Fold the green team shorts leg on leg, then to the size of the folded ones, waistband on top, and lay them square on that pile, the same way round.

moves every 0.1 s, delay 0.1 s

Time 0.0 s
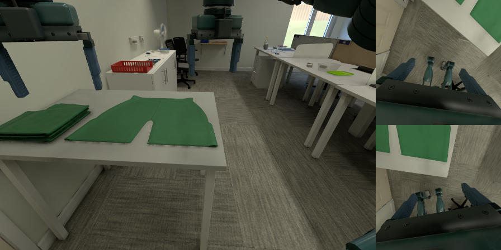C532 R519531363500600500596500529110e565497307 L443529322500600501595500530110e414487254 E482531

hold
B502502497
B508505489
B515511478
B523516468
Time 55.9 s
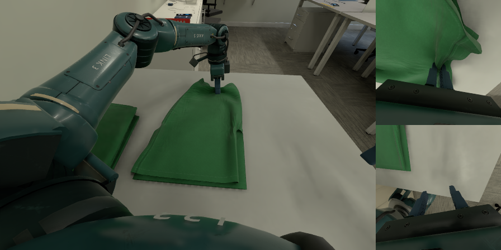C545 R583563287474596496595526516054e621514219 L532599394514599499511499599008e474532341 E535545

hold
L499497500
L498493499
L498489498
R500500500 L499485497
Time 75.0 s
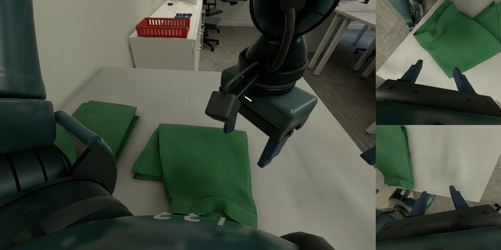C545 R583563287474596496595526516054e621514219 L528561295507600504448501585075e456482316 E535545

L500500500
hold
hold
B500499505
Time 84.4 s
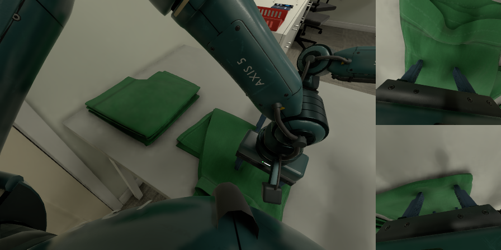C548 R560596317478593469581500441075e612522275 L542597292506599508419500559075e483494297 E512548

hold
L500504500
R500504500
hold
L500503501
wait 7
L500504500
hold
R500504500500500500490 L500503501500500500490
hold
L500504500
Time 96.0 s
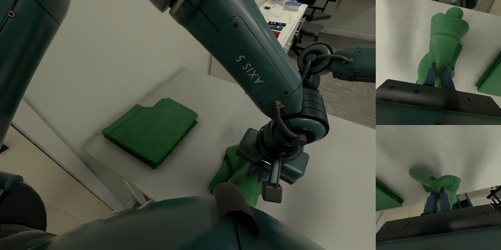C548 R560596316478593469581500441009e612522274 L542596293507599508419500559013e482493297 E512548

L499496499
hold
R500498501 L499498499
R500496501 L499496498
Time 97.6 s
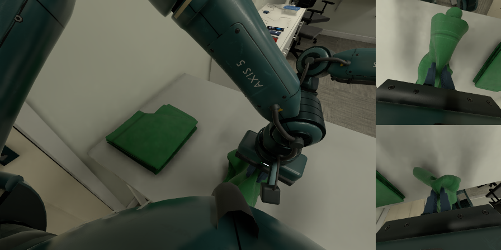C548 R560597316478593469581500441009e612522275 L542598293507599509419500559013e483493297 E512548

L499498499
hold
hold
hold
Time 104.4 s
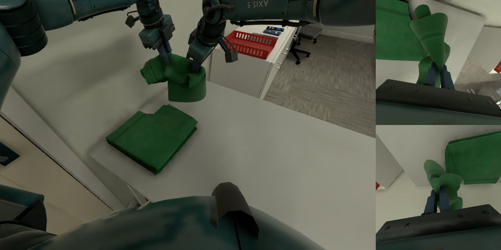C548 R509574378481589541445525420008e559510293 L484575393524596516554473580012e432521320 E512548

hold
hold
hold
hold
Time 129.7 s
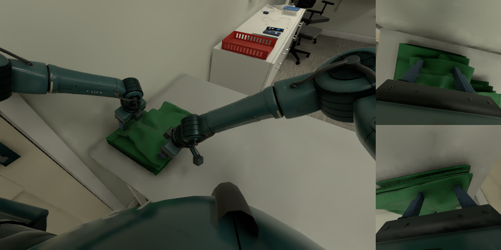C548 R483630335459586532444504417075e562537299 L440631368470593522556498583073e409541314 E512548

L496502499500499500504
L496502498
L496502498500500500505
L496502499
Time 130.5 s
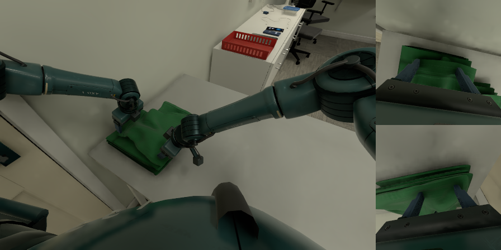C548 R483630335459586532444504417075e562537299 L438631367470593523555497583089e406541312 E512548

L496502499500500500504
L496502499
L496502500
hold
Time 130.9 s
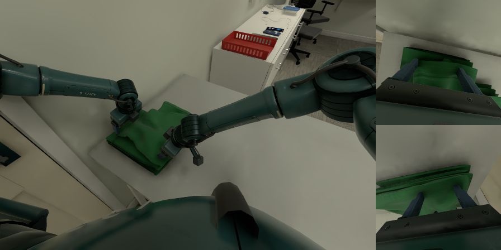C548 R483630335459586532444504417075e562537299 L437631366471593523556497583096e405541312 E512548

hold
hold
hold
R500498499 L498499499500499501497
R500495499e504501500 L499495499499499501506
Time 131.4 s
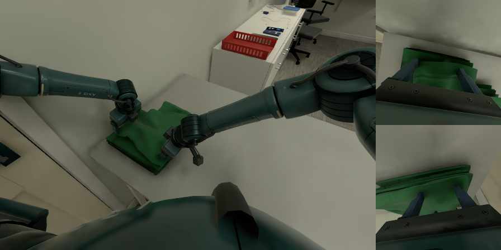C548 R483630335459586532444504417075e562537299 L436631366471593523556497583096e405541311 E512548

R500492499 L500492499499500501500
R501489499500499500500 L501489500499500501497
R502487500 L501488499499500501500
R502487500 L502486499499500501500
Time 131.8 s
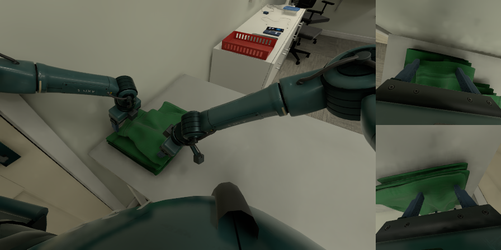C548 R483626334459586531445504417075e564536299 L436628366469593521555499583089e405539311 E512548

R503487499 L503485499
R503486499500499500500 L504484499498500500494
R504486497499496499500 L505483499497500498500
R505487496498494497497 L507482499496500497496
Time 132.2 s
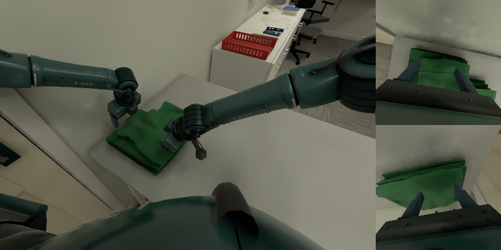C548 R484621334459586531445504417075e566532298 L437622365469593520555501583083e404536311 E512548

R508486495498493496500 L508481498495500497500
R510486492497492496500 L509480499495500497497
R512487490497492497500 L510480499496499497500
R513488489498493497497 L511480499496499497497
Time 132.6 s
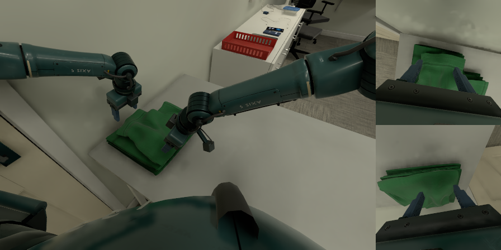C548 R488614331460589523456503410072e569527297 L441613365474596513555504583076e404533311 E512548

R515488488498493496500 L511480499495500497500
R517488488497492496500 L512480499495500497497
R517489488497493497500 L512481500496500497500
R517490487498494497500 L512482500497500497497
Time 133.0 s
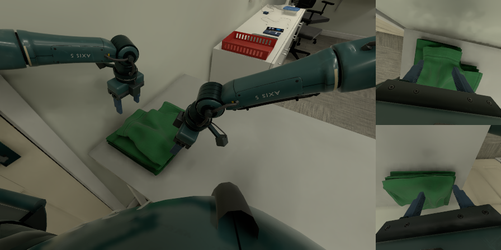C548 R495609326463592515466502406069e576523295 L446604364478597506555507583070e406531311 E512548

R516491487498494497500 L511482499497500497500
R515492488498494497497 L511483499497500498500
R514493490498495497500e510492494 L510486500497500498500
R512495492499496498500 L509488500e507494503
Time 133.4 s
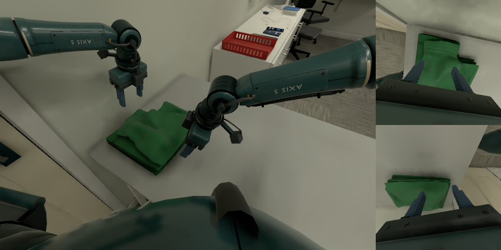C548 R502605320466594509475500403066e583521292 L451596364482598502555509583067e408528312 E512548

R507497495 L504493500499500499500e504493501
Le502497501
hold
hold
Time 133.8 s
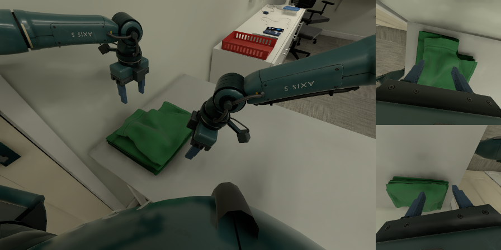C548 R504603319467594508477500403066e586518291 L453594364483599501555509583067e410526313 E512548

hold
hold
L497505496501500500496
L494511492502499500492
L491515490503499499500
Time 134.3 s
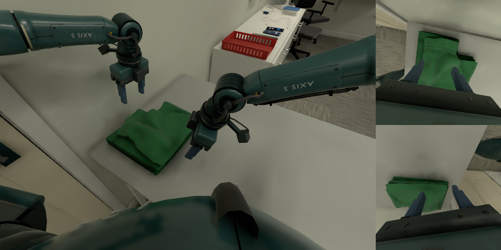C548 R504604319467594508477500403066e585518291 L452594364483599501555509583067e409526312 E512548

L490516490504500499488
L490518489504500500500
L490519488504500500483
L490520489505500499500
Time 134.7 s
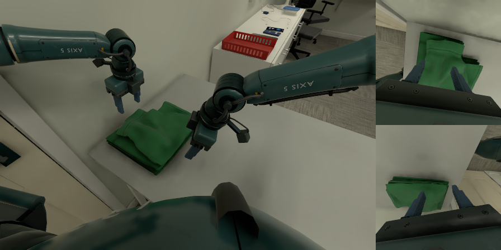C548 R504604319467594508477500403066e586518291 L448601359484598506555504583060e402529309 E512548

L490521489505500499495
L491521491505500499500
L493520493506500499495
L493520494506500499500
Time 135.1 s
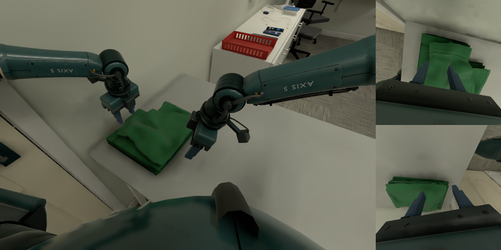C548 R504604319467594508477500403066e586518291 L444610355485598514555497583046e396532304 E512548

L495519496505500499500
L496519498504500499500
L498519499504500500500
L499517500
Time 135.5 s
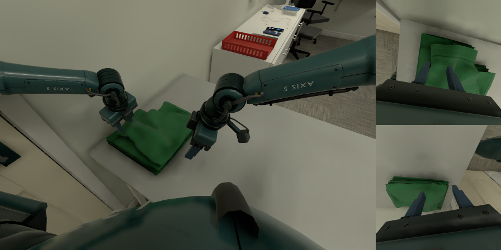C548 R504604319467594508477500403066e586518291 L442619353486597522555489583041e393536302 E512548

L499515500501500500497
L499514500501500500500e502502502
L499513500
L500511500501500500500
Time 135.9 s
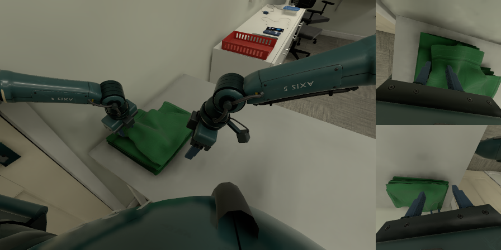C548 R504604319467594508477500403066e585518291 L442626353486596524555487582038e394539303 E512548

L500509501
hold
L500501500
hold
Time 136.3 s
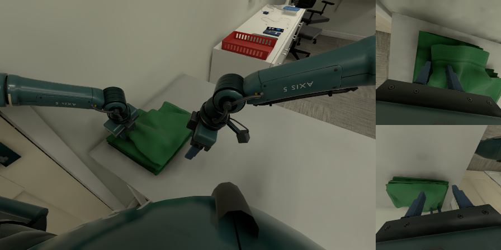C548 R504604319467594508477500403066e585518291 L441630353486596525555486582038e395540304 E512548

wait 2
L500501500
L500502500
L500503500
hold
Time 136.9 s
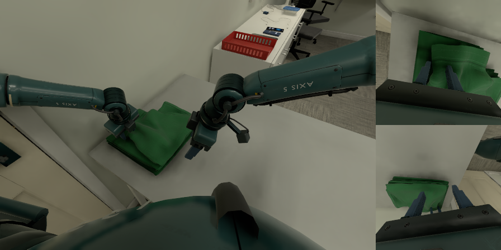C548 R504604319467594508477500403066e585518291 L442630353486596525555486582038e395540304 E512548

L500502500
L500502500
hold
L500501500
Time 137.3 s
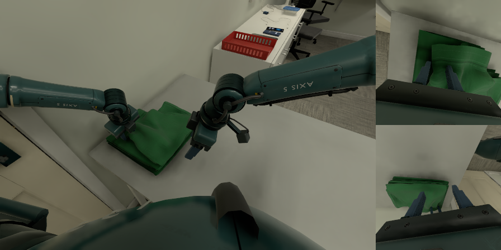C548 R504604319467594508477500403066e585518291 L442631353486596525555486582038e395541304 E512548

L500502500
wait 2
L500501500
L500502500
hold
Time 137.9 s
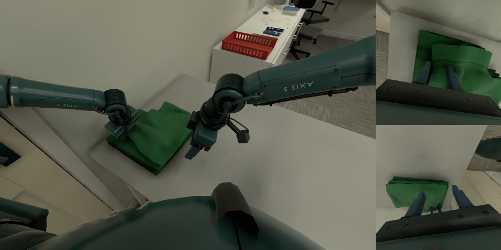C548 R504604319467594508477500403066e585518291 L442631353486596525555486582038e395541304 E512548

hold
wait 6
L499502499500499500493
L498502498
L497502497500500500490
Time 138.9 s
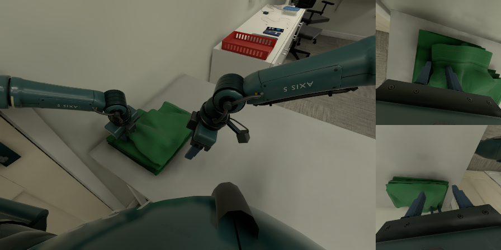C548 R504604319467594508477500403066e585518291 L441632353486596526554486583031e395541304 E512548

L497502496
L497501496499500501490
L497501496
L498502496500500500491
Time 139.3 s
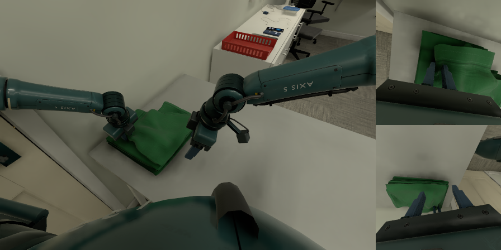C548 R504604319467594508477500403066e585518291 L440632351486596525555486583016e394541303 E512548

L498502496500500500492
hold
hold
L499502499
hold
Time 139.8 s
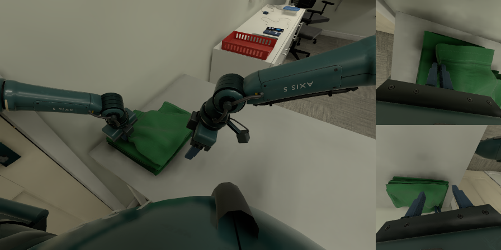C548 R504604319467594508477500403066e585518291 L440632350486596526555486582008e393541302 E512548

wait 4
L499500499498500501500
L499497499497500502500
L499495499496500502500
L500493499496500502495
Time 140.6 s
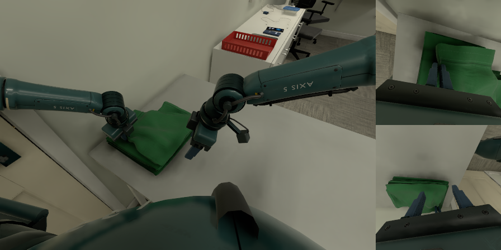C548 R504604319467594508477500403066e585518291 L440631350484596523555489583007e394541302 E512548

L500492499496501503500
L499492499495501504500
L499493499494500504500
L499494498494500504500
